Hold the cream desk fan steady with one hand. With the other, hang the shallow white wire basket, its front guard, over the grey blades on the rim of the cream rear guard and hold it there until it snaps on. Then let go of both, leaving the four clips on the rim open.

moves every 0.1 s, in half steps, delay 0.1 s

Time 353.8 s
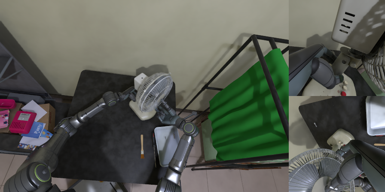C562 R551717347431488572493599510110t518491648i528617651m507620649r488548578l475546571e551709228 L527745371585549479476501403035t518471647i528420649m508416649r488449567l474450561e407748311

R501494494500500498500t500501500i500504498
Ri501505497
R499496494
Ri501504497
Ri500501500
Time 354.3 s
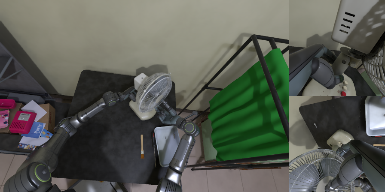C562 R551717347431489572494599510111t518492648i529621648m507621649r488548578l475546571e552709228 L527745371585549479476501403035t518471647i528420649m508416649r488449567l474450561e407748311

Ri500498501m501499500
Ri499498501
Rm501498501
Rm500498501
Rm500497501
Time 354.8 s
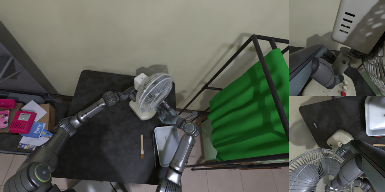C562 R551717347431489572494599510111t518492648i528620649m508622649r488548578l475546571e552709228 L527745371585549479476501403035t518471647i528420649m508416649r488449567l474450561e407748311

hold
hold
R493506491498504502500t500498500i500501501m499499500
R488516485496506502500t500497500m499501500
R486524488499506506500t500497499i500501500
R489522493503504508500m500502500
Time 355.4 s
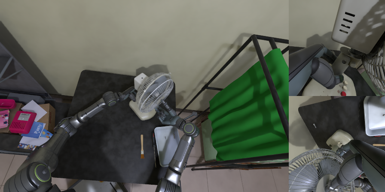C562 R551718346432489573494599509114t518489648i528622649m507620649r488548578l475546571e551711227 L527745371585549479476501403035t518471647i528420649m508416649r488449567l474450561e407748311

R492522499507502509500
R492518503511500509500t500501501
R492516503511500511500
R493512505511500511500
R493508505511500509500
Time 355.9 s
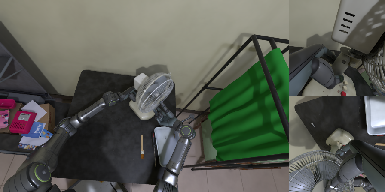C562 R549722347434482573488598513114t518488647i528618650m507622649r488548578l475546571e549715226 L527745371585549479476501403035t518471647i528420649m508416649r488449567l474450561e407748311

R493504505511500507500
R492500503509500507500t500501501
R492496501507500507500
R494494501505498505500
R494494501504498503500
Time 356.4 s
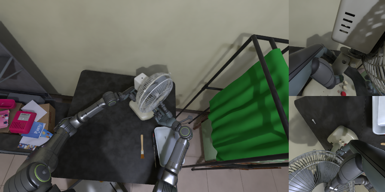C562 R548723348435474572482596520113t518489648i528618650m507622649r488548578l475546571e548716226 L527745371585549479476501403035t518471647i528420649m508416649r488449567l474450561e407748311

R496492500t500501500
R496492498t501500500i501505499
R496490498i501506498
R498490498t500499500i501505498
R500490496498500498500i500501500
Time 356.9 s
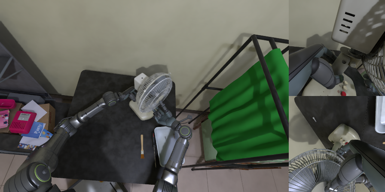C562 R547722349435471570480596521114t518489648i528622649m507622649r488548578l475546571e549714227 L527745371585549479476501403035t518471647i528420649m508416649r488449567l474450561e407748311

R502490496
R502490496498500496500
R502488496496500497500
R500488496496500497500
R502486496496500497500
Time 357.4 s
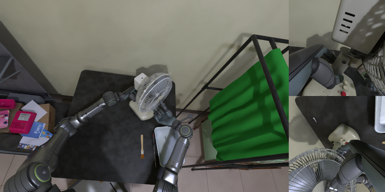C562 R547721349435473571482596520114t518489647i528624649m507623649r488548578l475546571e549714227 L527745371585549479476501403035t518471647i528420649m508416649r488449567l474450561e407748311

R500488498496500497500
R502486498498500496500i500498501
R500488498498500496500
R500488496498500496500
R500488496
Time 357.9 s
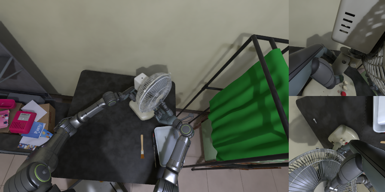C562 R548720349434477572484597517114t518489647i528623649m507623649r488548578l475546571e549712228 L527745371585549479476501403035t518471647i528420649m508416649r488449567l474450561e407748311

R500488498
R500490498
hold
R498494496
hold
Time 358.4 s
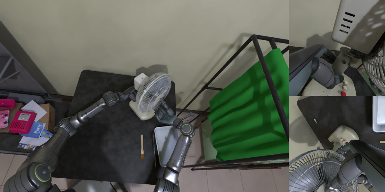C562 R548718350434478572485598516114t518489647i528622649m507623649r488548578l475546571e550711228 L527745371585549479476501403035t518471647i528420649m508416649r488449567l474450561e407748311

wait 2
R497500494500500502500i500501500
R497504492502500504500 Lt506456481m499523491
R495510491503500506500
R493512491503500508500
R493514491503500510500i499499500
R493514491503500510500
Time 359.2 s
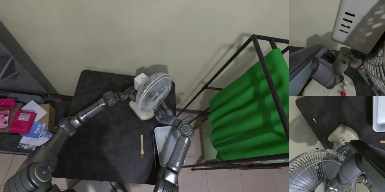C562 R548720349435476572483597517114t518489647i529624649m507623649r488548578l475546571e549712227 L527745371585549479476501403035t519471647i528420649m508416649r488449567l474450561e407748311

R495510491503500508500
R495506493501500506500
hold
Ri501500500
hold
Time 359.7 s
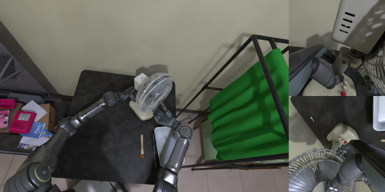C562 R547722348436472571478596518114t518489647i528623649m507623649r488548578l475546571e549714227 L527745371585549479476501403035t519471647i528420649m508416649r488449567l474450561e407748311

hold
R498496496500500498500
R500494498
R498492498498500496500
R500490498498500496500
R500490496495500495500
